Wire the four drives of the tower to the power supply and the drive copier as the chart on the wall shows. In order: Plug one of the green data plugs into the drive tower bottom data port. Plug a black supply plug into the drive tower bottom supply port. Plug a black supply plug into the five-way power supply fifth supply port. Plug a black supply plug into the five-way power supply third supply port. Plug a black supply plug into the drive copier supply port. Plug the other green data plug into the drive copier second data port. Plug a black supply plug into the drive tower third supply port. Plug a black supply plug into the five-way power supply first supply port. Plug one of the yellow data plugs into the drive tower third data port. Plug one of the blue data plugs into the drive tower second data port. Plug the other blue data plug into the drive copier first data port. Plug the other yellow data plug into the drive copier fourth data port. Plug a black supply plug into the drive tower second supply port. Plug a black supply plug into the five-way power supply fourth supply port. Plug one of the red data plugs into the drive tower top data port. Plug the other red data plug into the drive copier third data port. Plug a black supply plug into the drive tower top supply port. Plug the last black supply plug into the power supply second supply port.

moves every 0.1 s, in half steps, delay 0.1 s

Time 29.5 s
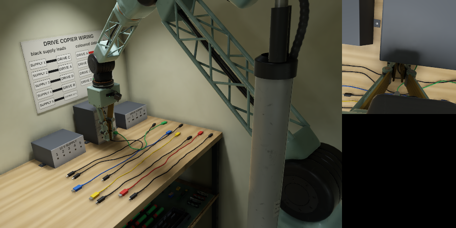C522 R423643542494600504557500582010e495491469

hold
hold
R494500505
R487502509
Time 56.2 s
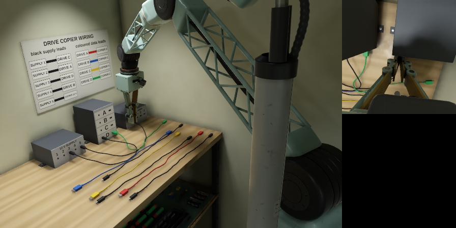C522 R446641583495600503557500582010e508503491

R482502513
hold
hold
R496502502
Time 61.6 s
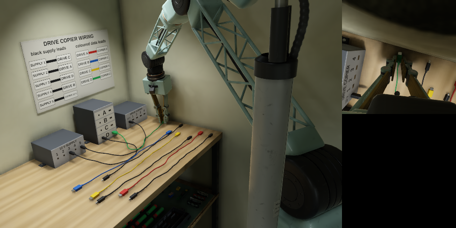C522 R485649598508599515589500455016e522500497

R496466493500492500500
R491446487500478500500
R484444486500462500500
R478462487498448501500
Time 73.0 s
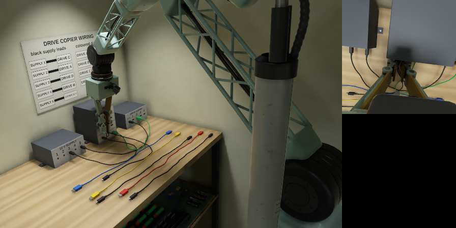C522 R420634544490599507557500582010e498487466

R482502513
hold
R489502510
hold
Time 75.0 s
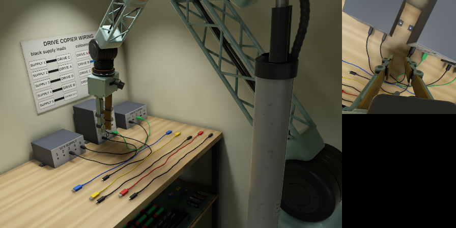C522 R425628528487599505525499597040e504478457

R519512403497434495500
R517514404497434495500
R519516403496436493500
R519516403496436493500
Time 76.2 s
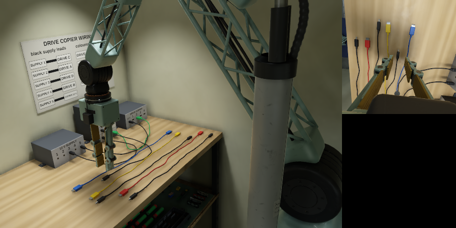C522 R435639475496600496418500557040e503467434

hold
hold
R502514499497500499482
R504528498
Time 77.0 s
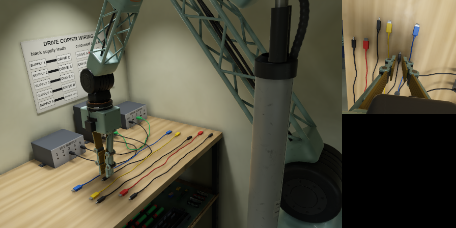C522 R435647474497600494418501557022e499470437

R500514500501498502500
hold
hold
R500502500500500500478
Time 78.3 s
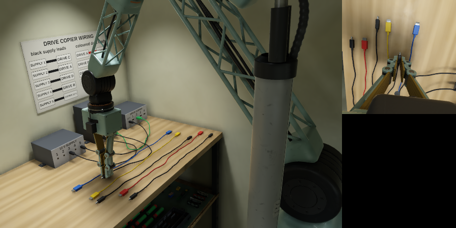C522 R436646475496600494419500558010e500470437

R466460522499548498500
R446484522499558498500
R436498523499562498500
R437496522501562502500
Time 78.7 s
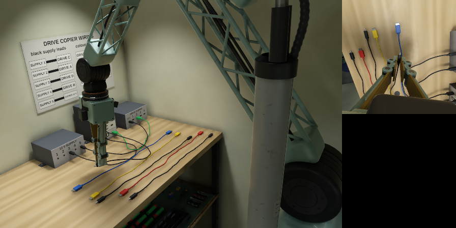C522 R429638479495600495444501583010e501469436

R437498521504562503500
R437498521504562503500
R437498521503562501500
R437498522501562502500
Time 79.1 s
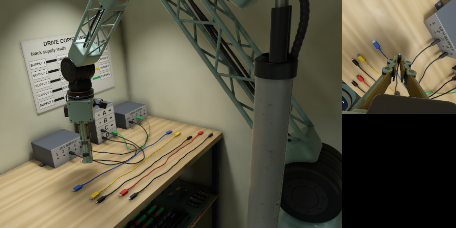C522 R415637484494600499488501599010e493474437

R435500522502564504500
R433506523502562504500
R436518519504554503500
R436530519504546503500
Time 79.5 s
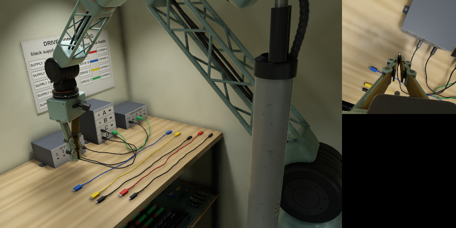C522 R401637489495600501536501593010e485481439

R449526514502530504500
R466514513502514504500
R484504508
hold
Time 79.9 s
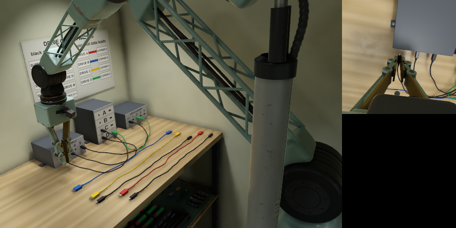C522 R390642493496600503557500582010e477489441

hold
hold
R493498504
R487498506
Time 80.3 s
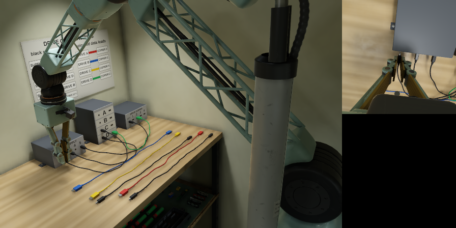C522 R389642493494600504557500582010e477488441

R486498507
R488500508
R488500508
R487500509
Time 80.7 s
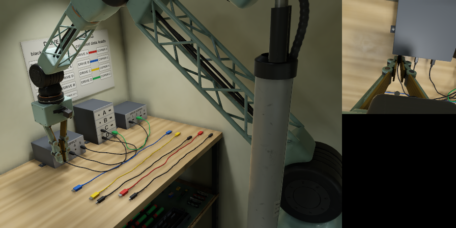C522 R387642494495600504557500582010e475490442

R485500510
R484500513
R485500510
R490500507
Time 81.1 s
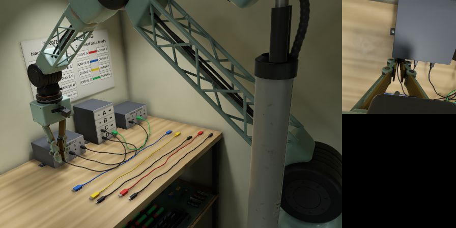C522 R385642496496600503557500582010e474492443

hold
hold
R496500502
R504500498
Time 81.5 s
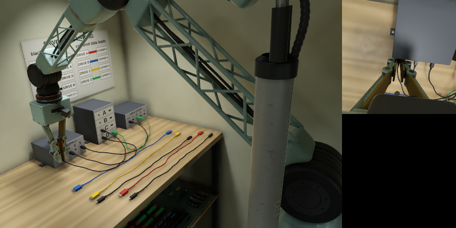C522 R385642496496600503557500582010e474492443

hold
R504498498
hold
hold
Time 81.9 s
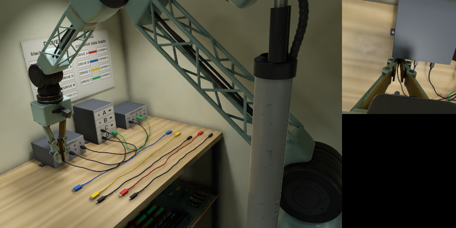C522 R385642496494600504557500582010e475491443

R500498500
R498496501499500498510
R498484501499500498505
R503470496501498502530
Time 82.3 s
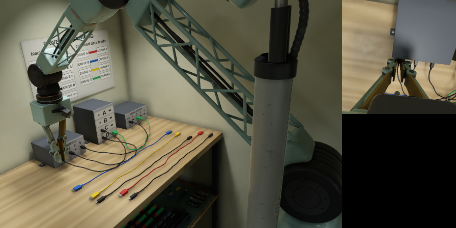C522 R385642496495600503557500582010e474492443

R514466484501488502500
R528476470500474500500
R541486457500456500500
R554486444500444500500
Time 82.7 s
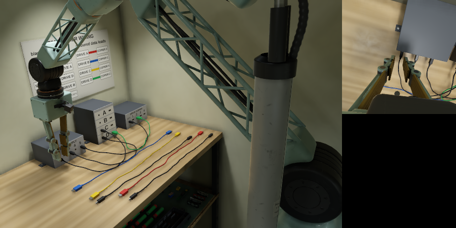C522 R389636491494600503545500589037e478487440

R561492438499438498500
R563496439499436498500
R566498440496436497500
R566498440496436497500
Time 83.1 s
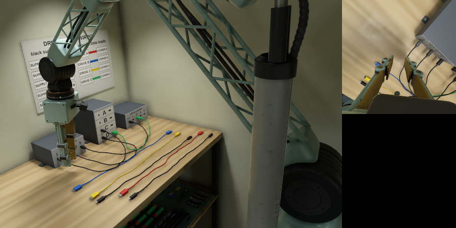C522 R402634478492600501499498600040e487476433

R564500441496434497500
R565498438498434496500
R563500439498436496500
R565504438497438495500
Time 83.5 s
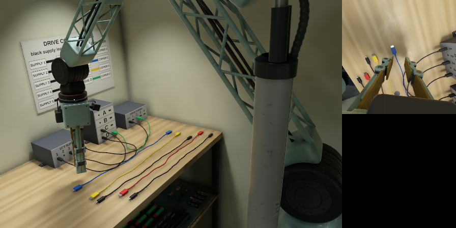C522 R416634465492600498451498587040e496468427

R562512442496442496500
R556520447496450497500
R543522461498466496500
R529518472498478496500
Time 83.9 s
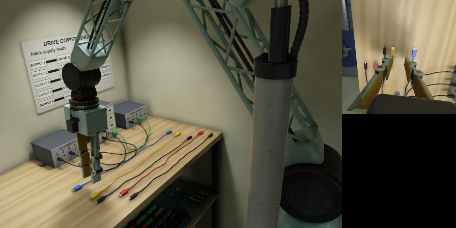C522 R429637452494600496420498560040e502463422

R513512487
R504502496496498497500
R500500500
hold
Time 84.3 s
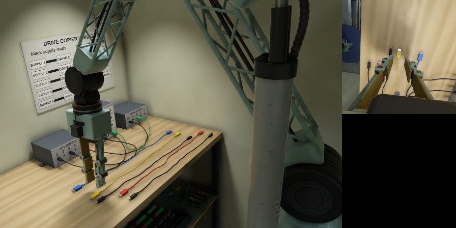C522 R432639450496600494416500555040e502463421

hold
hold
R498514496500500500485
R496528493
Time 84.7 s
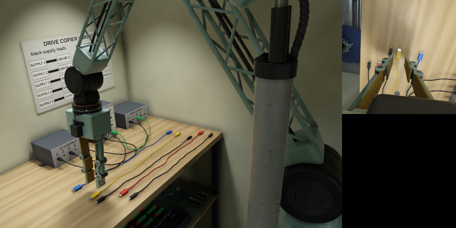C522 R432639450496600494416500555040e502463421

R495536494
R497536495
R498532496
R500528500
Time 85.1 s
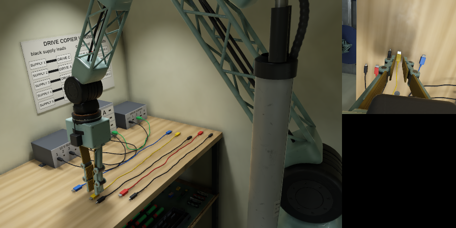C522 R431647448497600494416501555025e497466423

R502516499
R500504500
hold
R498500501500500500475
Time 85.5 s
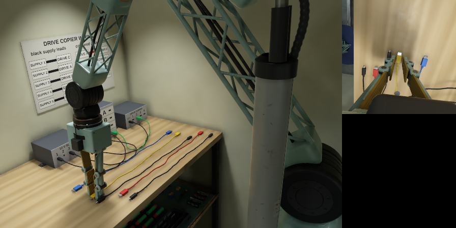C522 R431649448496600494416500555025e494468424

R500500500
hold
hold
hold
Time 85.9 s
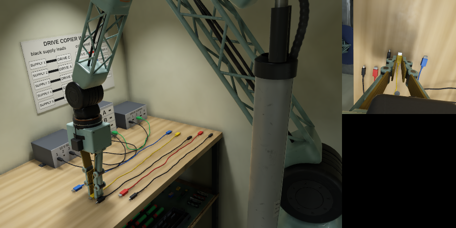C522 R431650448496600494416500555016e494468424

hold
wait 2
R500484500500508500500
R499466503500516500500
R498444510500530500500
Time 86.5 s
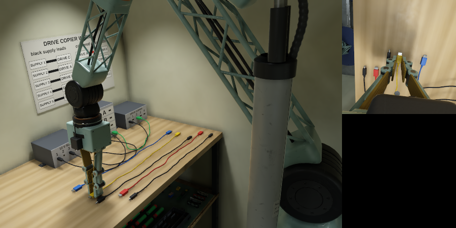C522 R431647448496600494419500558016e495468423

R496434522500544500500
R491430540499554498500
R487438558499560498500
R483442569499564498500
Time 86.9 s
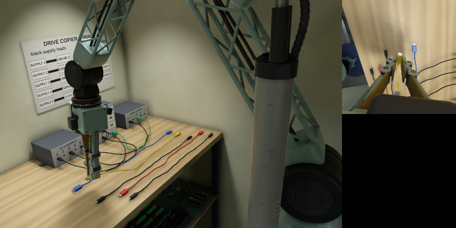C522 R429633455494600496444500583016e504462421

R483444573502564499500
R489454589502562499500
R497466605502560499500
R506486618502550499500
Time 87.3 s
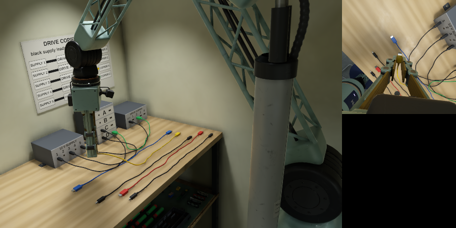C522 R427621473493600498488501599016e508461425

R512502622504540500500
R517516623504532500500
R522520623504528500500
R520522624504526500500
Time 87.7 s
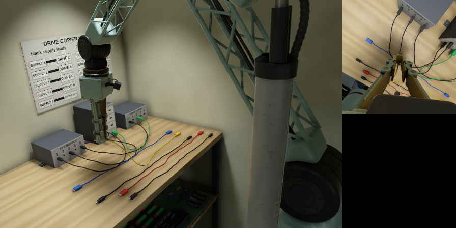C522 R430622499493600499518502598016e508465438

R522522623504526500500
R522522623506526499500
R520522624506528499500
R516524622504528500500
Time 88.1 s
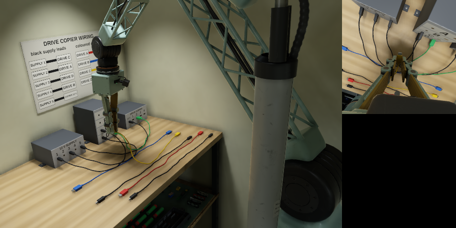C522 R435626525494600500537502593016e507473453

R513526619504526500500
R502532606504522500500
R488536587506518499500
R479530560507512501500
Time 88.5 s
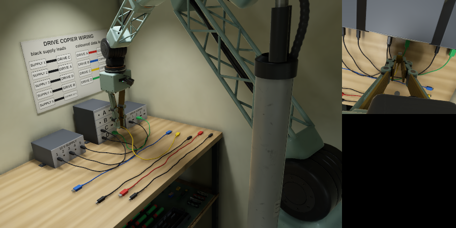C522 R436631549495600501554502584016e506484469

R480518535
R489508514505502502500
hold
R498500501
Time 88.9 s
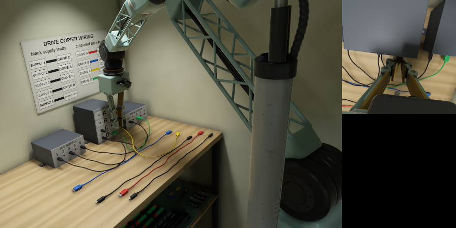C522 R433635556495600503558500582016e502491474

hold
hold
R493502504
R486500507
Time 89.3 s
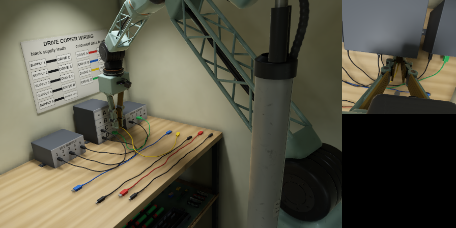C522 R433635556494600504558500582016e502490474

R484500508
R485500510
R487502509
R487500509
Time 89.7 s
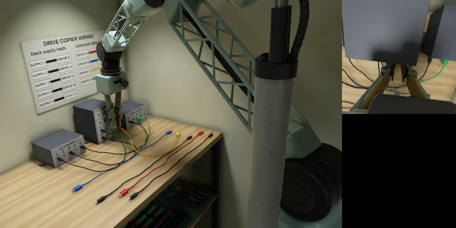C522 R430634558495600503558500582016e500493476

R484502513
R482502513
hold
hold
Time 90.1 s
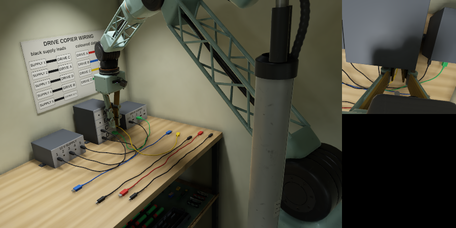C522 R428634559496600502557500582016e499495477

R496502504
R502502499
R504500498
hold
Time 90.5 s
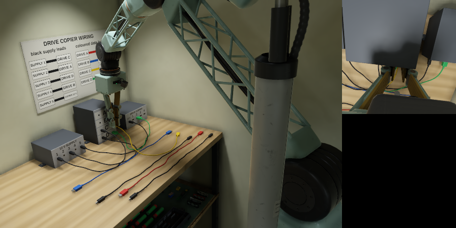C522 R429635559494600504557500582016e500494476

R501500497
hold
hold
R498500501
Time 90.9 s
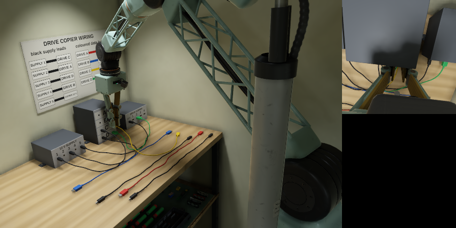C522 R429635559494600504558500582016e500493476

R496498502499498498510
R498486501500498500505
R501472497501498502524
R509464478501488502500
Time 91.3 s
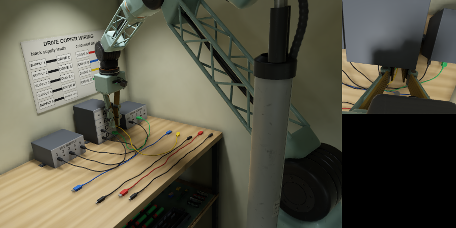C522 R428633559495600504557500582021e499494476

R517474453501472502500
R520486423500456500500
R519490399500446500500
R501498386497444499500
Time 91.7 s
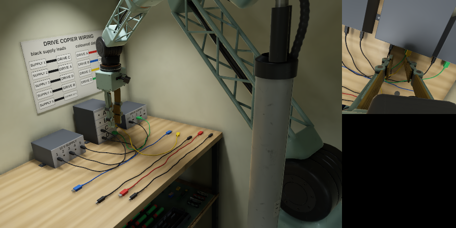C522 R432628546493600503535499594040e503485469

R485504377497446499500
R474510377496448497500
R472512378496450497500
R468512379496450497500
